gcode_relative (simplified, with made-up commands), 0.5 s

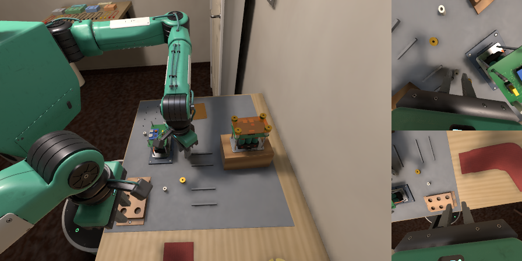R 488 -199 173, 1 0 -100, 25 -97 0, 24. L 539 69 43, 0 0 -100, -83 56 0, 25. Base. Camera 707 -286 592, -21 63 -75, 97 24 -7

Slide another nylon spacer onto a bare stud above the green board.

T2 G91 G1 X0.8 Y0.6 Z-24.4 A0.3 B-0.4 C0.0 S24.7
